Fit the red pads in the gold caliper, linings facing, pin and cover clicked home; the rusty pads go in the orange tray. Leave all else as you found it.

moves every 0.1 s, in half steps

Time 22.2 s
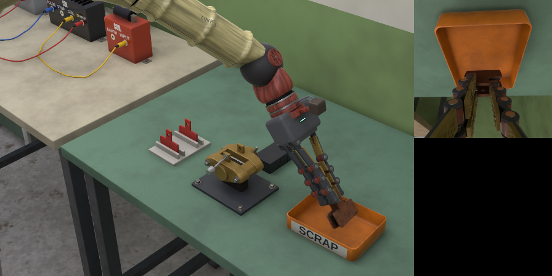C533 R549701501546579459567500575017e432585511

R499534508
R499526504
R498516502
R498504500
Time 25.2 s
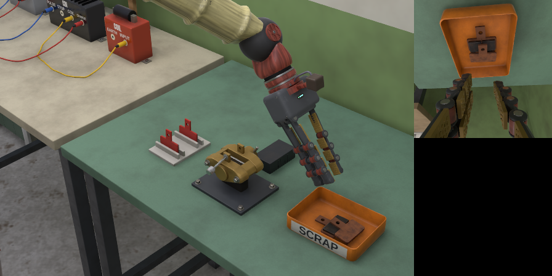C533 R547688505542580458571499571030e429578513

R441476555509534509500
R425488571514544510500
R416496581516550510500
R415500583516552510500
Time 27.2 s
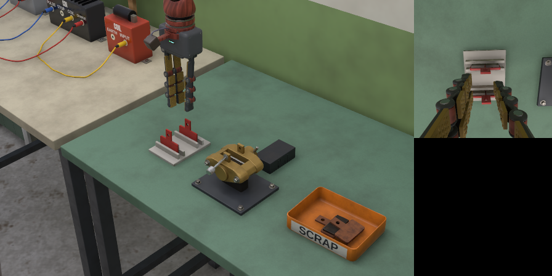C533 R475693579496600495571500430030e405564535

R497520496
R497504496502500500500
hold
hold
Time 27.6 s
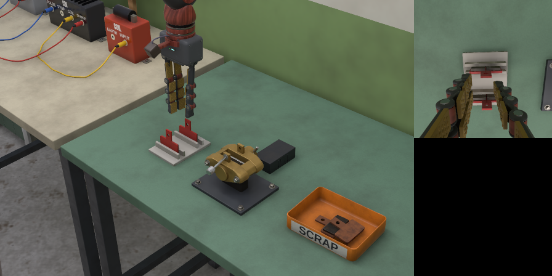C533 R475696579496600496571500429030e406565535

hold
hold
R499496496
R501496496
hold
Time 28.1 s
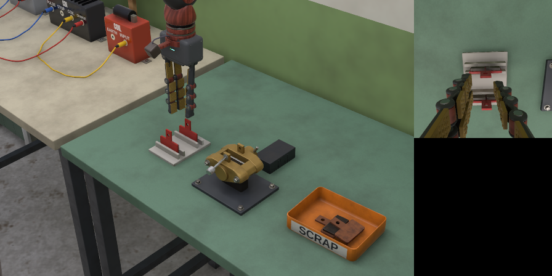C533 R475696578496600496571500430030e406565535

R499498496
hold
hold
R499510496
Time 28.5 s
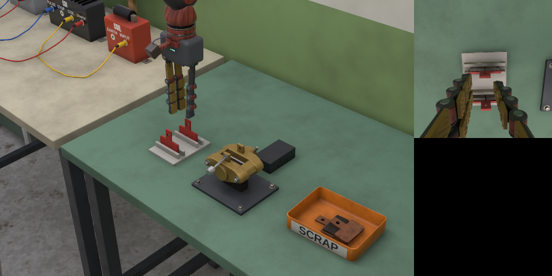C533 R476697578496600496571500430030e406565535

R501524494500502500500
R501530494
R499524496
R497514496
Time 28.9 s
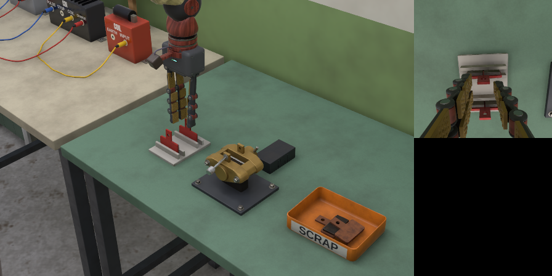C533 R476703578495600496570500429030e408568536

hold
hold
R497496496500500498470
hold
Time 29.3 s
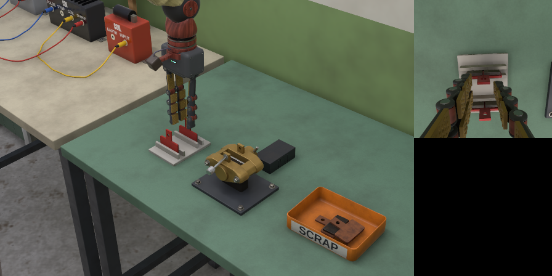C533 R476703578496600496570499429030e408568536

R500496498500500500500
hold
hold
hold
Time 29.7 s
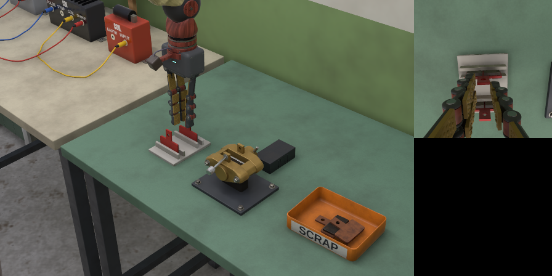C533 R476703578496600495570500429020e408568536

hold
hold
hold
hold
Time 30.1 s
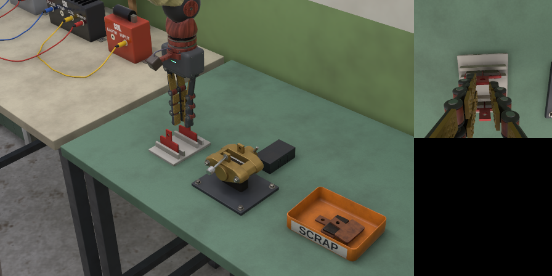C533 R476703578496600495570500429017e408568536

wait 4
R498494498
hold
hold
hold
R499478496
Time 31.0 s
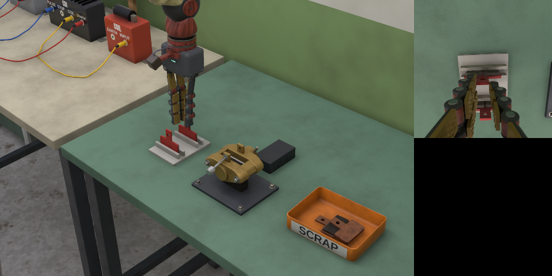C533 R476703578496600495570500429017e408568536

R499458496
R497432496
R497420496
R499414496500504500500
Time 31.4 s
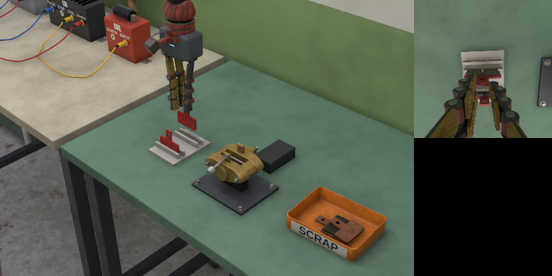C533 R476691578497600496570499429017e404562533

R501420492500510502500
R507430489500520502500
R510444482500532500500
R516460473500550500500
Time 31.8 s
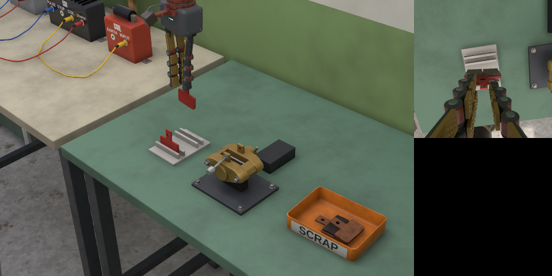C533 R477678576496600496562500422017e401556530

R522470467502566500500
R527482462502580500500
R528492458500588498500
R530496457500590498500
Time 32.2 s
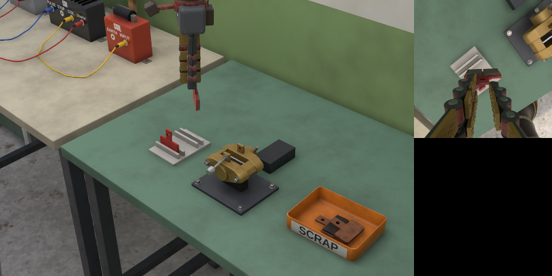C533 R482673569495600499515500401017e403555525

R530496457500592498500
R530496457500592498500
R528496456500592498500
R530496455500592498500
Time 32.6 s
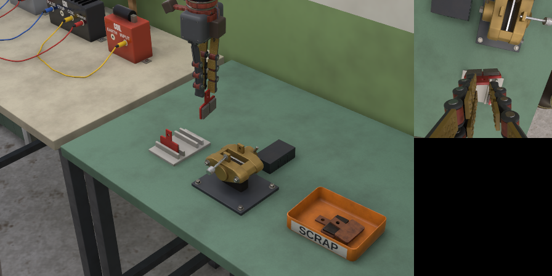C533 R489673561496600502449500414017e405556520

R530496455500592498500
R530496455498592498500
R528498458498594498500
R528498458498594500500
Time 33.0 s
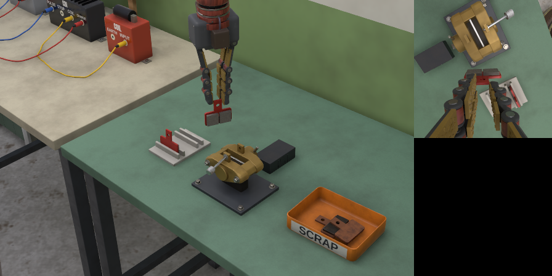C533 R495673552499600502406500467017e408556516

R530496457500592500500
R530496455498592498500
R528496458498590498500
R525502462498580500500
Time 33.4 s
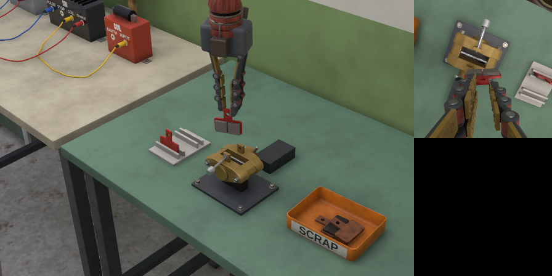C533 R503673542500600501409500542017e411558513

R520506471500564500500
R511518480500542500500
R505528489498522500500
R499534496498510498500
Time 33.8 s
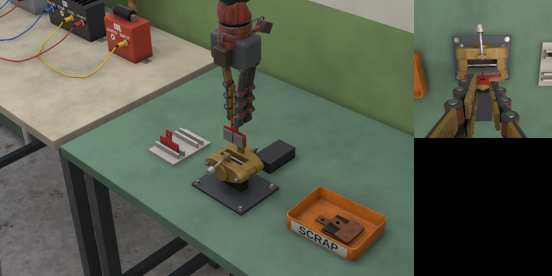C533 R506678537500600501429499570017e415561512

R500528500
R498514498
R496502499
hold
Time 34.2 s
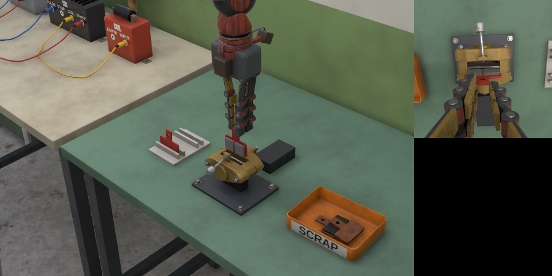C533 R506682537501600500430500571017e416563512

hold
hold
hold
R498498500
hold
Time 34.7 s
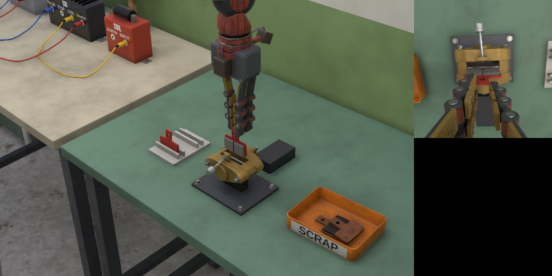C533 R506682537501600500430500571017e416563512

hold
hold
R498498500500500502500
R500502502
R502506502
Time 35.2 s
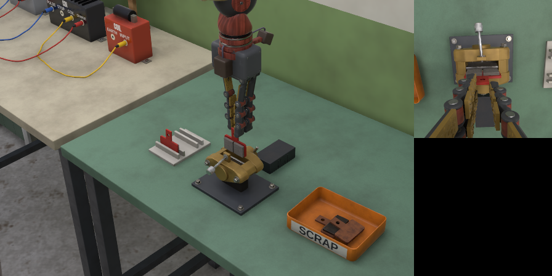C533 R506683537500600500430500571017e416564513

R500508500
R498504500
R498500500
R500498502
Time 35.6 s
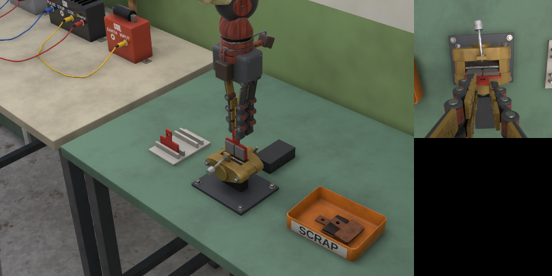C533 R507685538500600500430500571017e417564513

R502500502
R500500502
R500502500
R498504500502500500500
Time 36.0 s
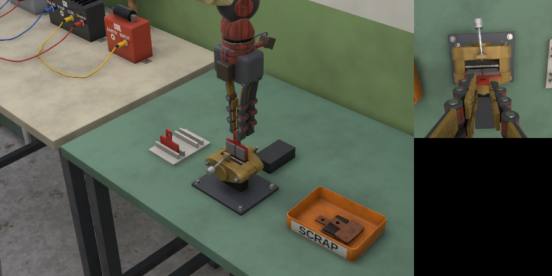C533 R507685538499600500430500571017e418565513

R498508498
R498508498
R496508499
R496508499
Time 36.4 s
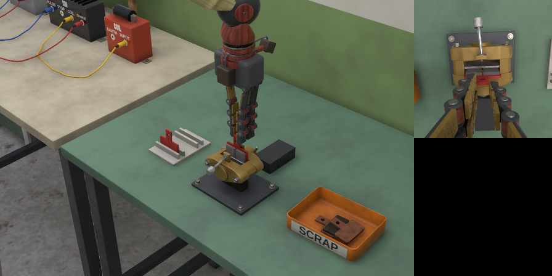C533 R507688538499600501430499571017e419566513

R496508499
R498508498
R498508500
R498508500
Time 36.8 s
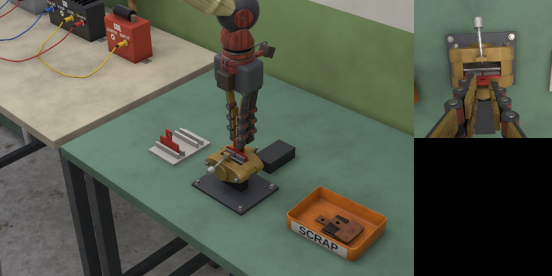C533 R507691538499600501430499571017e419567513

R498506498
R498504498
R498502498
R498500500
